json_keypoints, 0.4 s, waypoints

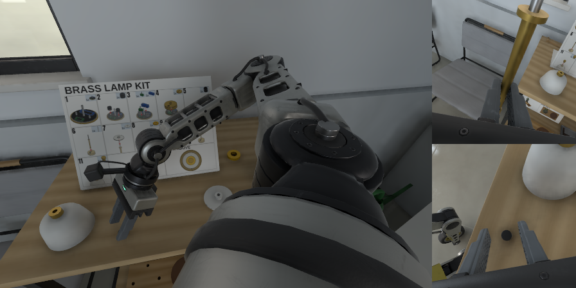R 366 -177 841, 24 53 -81, 91 -42 0, 40. L 437 192 1019, 74 -52 -42, -57 -82 0, 11. Base. Head -65 38. Camera 76 -78 1243, 33 -71 -61, -91 -42 0
{"right": {"points": [337.2, -240.6, 938.5, 339.2, -164.8, 840.8, 393.5, -189.6, 840.9]}, "left": {"points": [347.3, 254.9, 1069.4, 427.8, 179.9, 1019.3, 445.4, 205.0, 1019.3]}, "base": [0.0, 0.0, 0.000], "head": [-1.134, 0.662]}

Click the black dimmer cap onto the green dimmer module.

{"right": {"points": [339.0, -239.6, 918.4, 355.6, -169.7, 821.2, 380.8, -181.2, 821.2]}, "left": {"points": [347.3, 254.8, 1069.5, 431.0, 184.2, 1019.4, 442.4, 200.6, 1019.4]}}
